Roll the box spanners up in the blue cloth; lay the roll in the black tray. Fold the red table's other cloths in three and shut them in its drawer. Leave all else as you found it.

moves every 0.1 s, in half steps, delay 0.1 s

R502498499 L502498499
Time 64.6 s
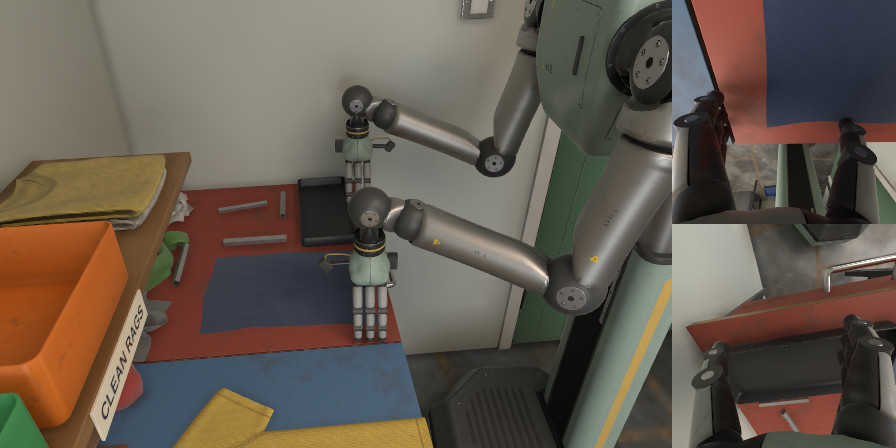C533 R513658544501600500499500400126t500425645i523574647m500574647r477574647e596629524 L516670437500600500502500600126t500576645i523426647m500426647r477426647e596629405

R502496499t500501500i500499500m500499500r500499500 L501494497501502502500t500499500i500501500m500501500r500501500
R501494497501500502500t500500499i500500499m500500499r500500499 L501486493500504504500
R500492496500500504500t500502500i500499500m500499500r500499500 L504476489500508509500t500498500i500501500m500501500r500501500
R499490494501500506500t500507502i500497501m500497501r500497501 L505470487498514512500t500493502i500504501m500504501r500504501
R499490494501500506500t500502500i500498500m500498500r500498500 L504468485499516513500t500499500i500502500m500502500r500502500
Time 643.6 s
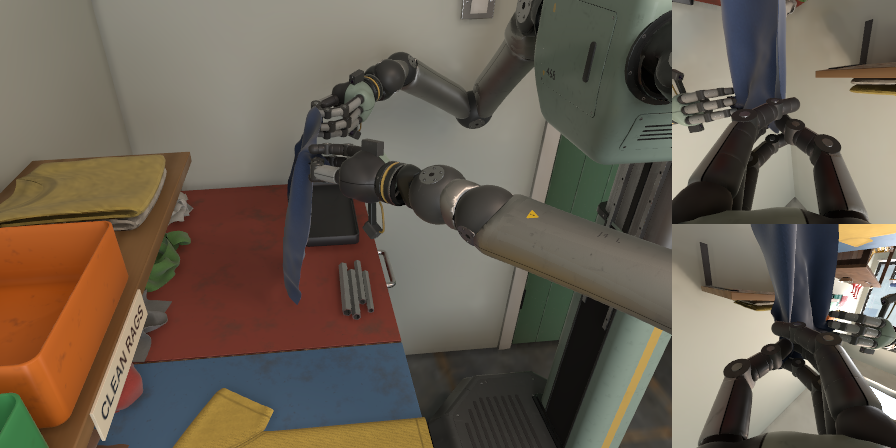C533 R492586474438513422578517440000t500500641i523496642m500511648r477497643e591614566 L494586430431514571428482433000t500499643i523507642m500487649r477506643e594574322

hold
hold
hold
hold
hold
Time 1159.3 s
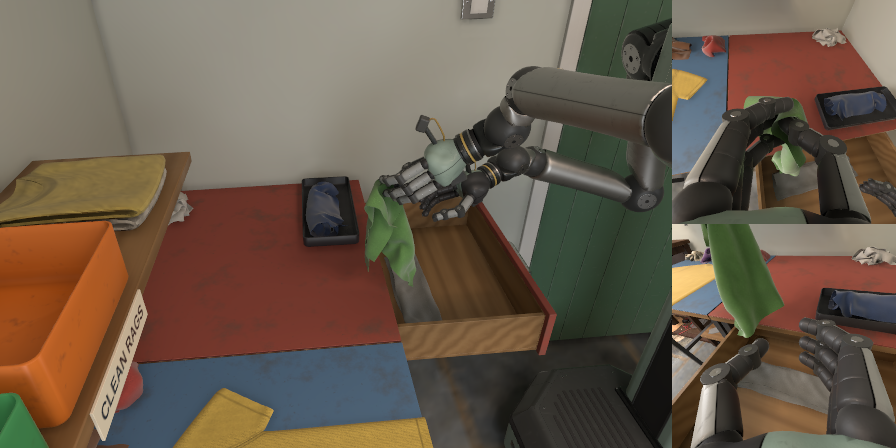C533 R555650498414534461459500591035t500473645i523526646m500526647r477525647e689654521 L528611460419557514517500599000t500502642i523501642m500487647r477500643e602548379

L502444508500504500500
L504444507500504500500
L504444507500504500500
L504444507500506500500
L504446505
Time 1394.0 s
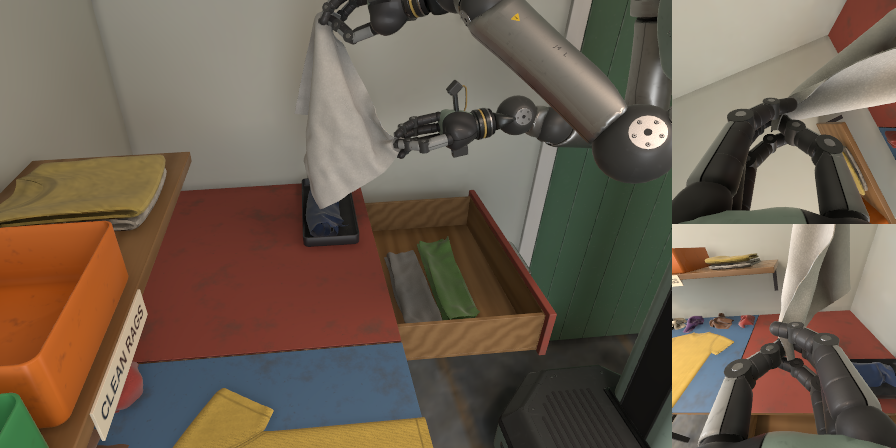C533 R533598477402518487487500599000t500498643i523494642m500512649r477494642e672612511 L500543485414528543503587451000t500498641i523505642m500485650r477504643e598564397

hold
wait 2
R503498501 L502500499
R504498507504500501500 L501504491
R507496517509498501500 L500510481501498497500
R509496522515498500500 L498516473505498494500
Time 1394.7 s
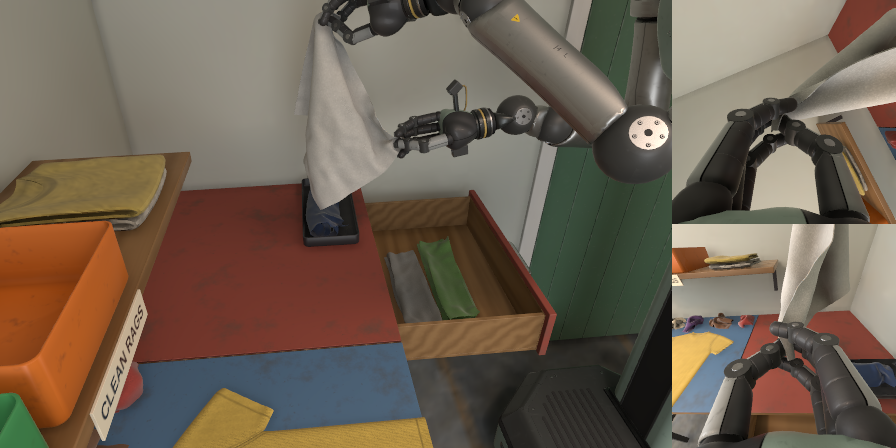C533 R533598478402518487487498599000t500498643i523494642m500512649r477494642e672612513 L500544484414528543504587451000t500498641i523505642m500485650r477504643e598565395

R510494526521498500500 L497518470506498492500
R512494530523496499500 L497520463504498492500
R512494532525496499500 L498524459506498492500
R513494534525496500500 L498526459506496492500
R513496534525496500500 L500526460506496492500e510512480
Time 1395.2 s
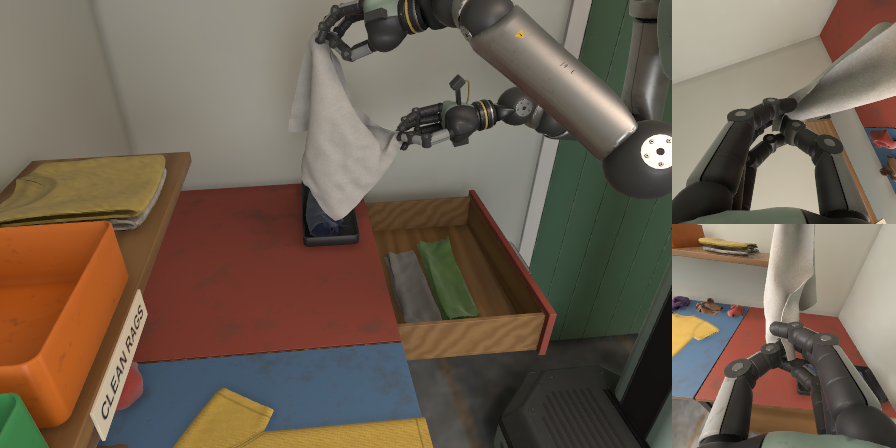C533 R535598485403521488484480597000t500498643i523494642m500512649r477494642e673612519 L499549476415531543510589455000t500498641i523505642m500485650r477504643e601569392

R513496536525496499500 L506528465506496492500
R511496534525496499500 L511530469506496492500
R510496532525496499500 L520532477505496490500
R508496533524496497500 L525532480505496490500
R506498532524494497500 L530534482503496491500
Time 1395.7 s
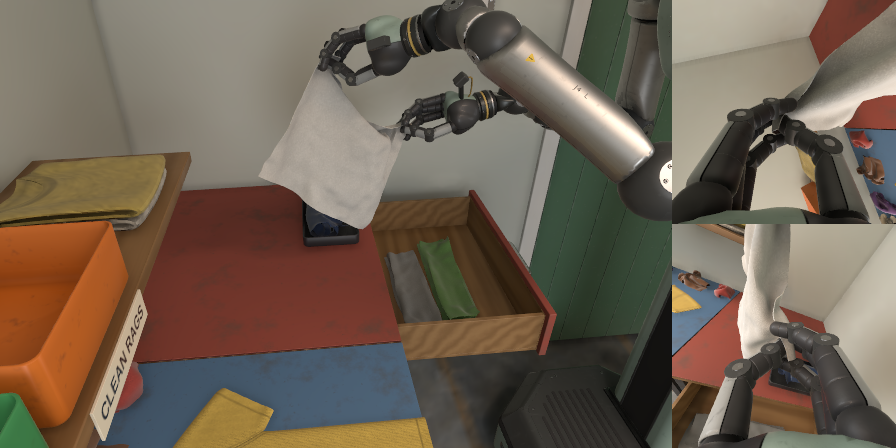C533 R538597494404524489480458589000t500499643i523494642m500512649r477494642e674612528 L500558467416536541519590461000t500498641i523505642m500485650r477504643e605574388

R505498530524494497500 L531536484504496492500
R505498530525496494500 L531536486506494492500
R503500530525496494500 L533536483505494490500
R503500530524494497500 L533534485503496491500
R505500530524494497500 L534536487503496491500
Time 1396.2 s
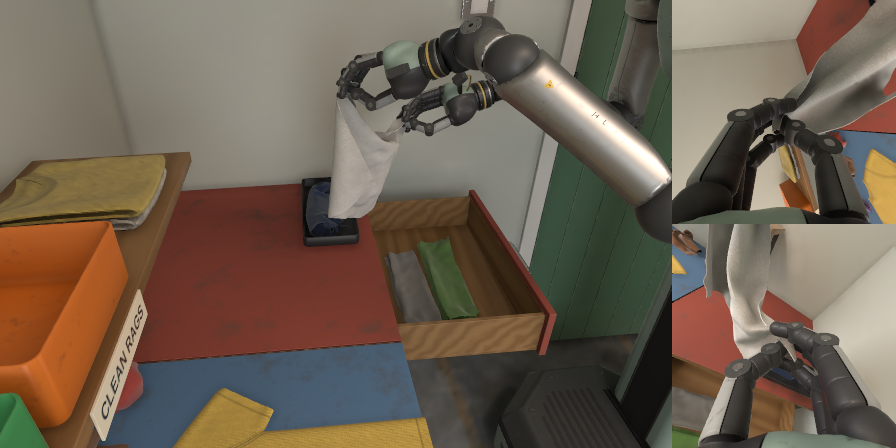C533 R538597503405531491474440576000t500499643i523494642m500512649r477494642e672611537 L508568462418541539529590466000t500498641i523505642m500485650r477504643e612582385

R505500530523496495500 L535534491504496492500
R505500530523496495500e487492538 L536534493502498493500
R505500528525494494500 L536534495500498494500
R504502526523494495500 L537534497500498494500
R501504525523492493500 L537534499500498494500
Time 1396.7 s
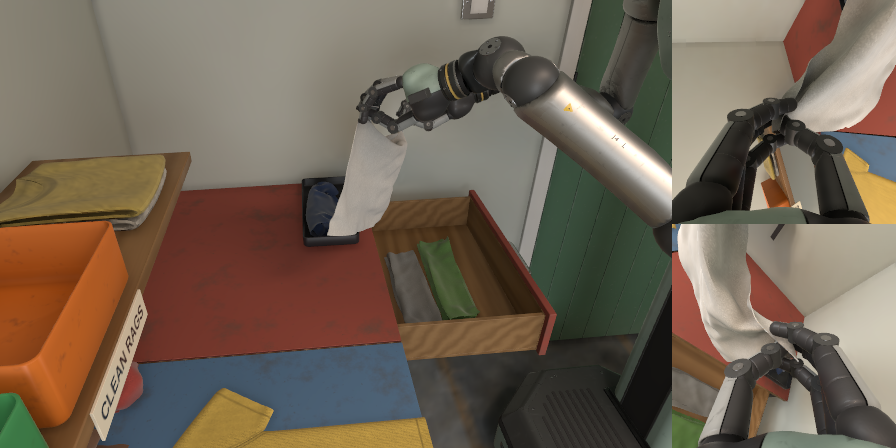C533 R539598512407537494466425557000t500499643i523494642m500512649r477494642e670609550 L518579460420547538537588469000t500498641i523505642m500485650r477504643e620590383

R503506522522490491500 L537534499500498494500e523514486
R502506520522490491500 L537534499500498494500
R502506520520492490500 L537534497500496494500
R502508518522492489500 L539534498500496494500
R502508518522490491500 L537534499500498494500
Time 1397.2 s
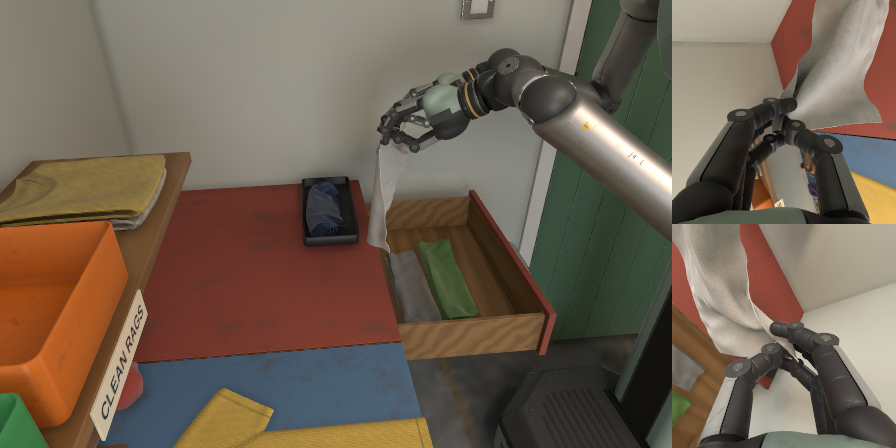C533 R539601518411546496456419537000t500499643i523494642m500512649r477494642e667605559 L528589460422552536543585470000t500498641i523505642m500485650r477504643e627594380

R502508518522490491500 L537534497500498494500
R502506518520490490500 L537534497500498494500
R502508518520490490500 L537534497500498494500
R502508518522492491500 L537534497500498494500
R501508516522492491500 L535528497501498496500
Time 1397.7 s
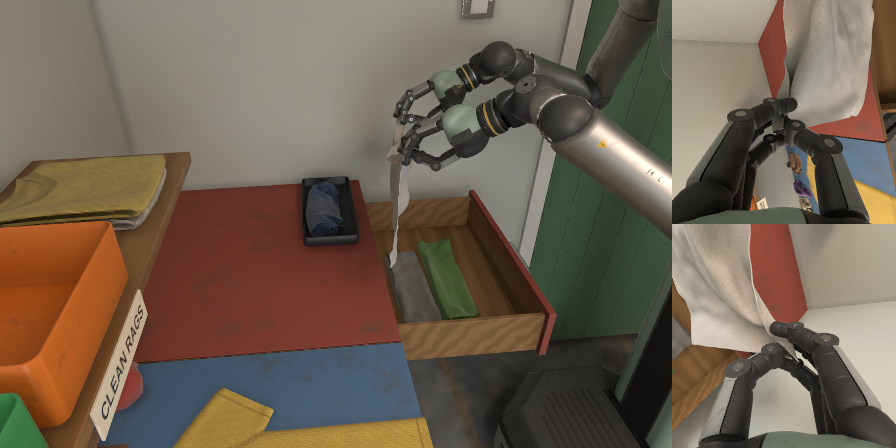C533 R539603524416554497447417518000t500499643i523494642m500512649r477494642e664603563 L537598459425556535548583471000t500498641i523505642m500485650r477504643e633597378

R502506514518492490500 L530528497501498496500
R502504512514494491500 L527524498501498496500
R501502510511496494500 L522518497
L512508498
R504500501502498499500 L506502500
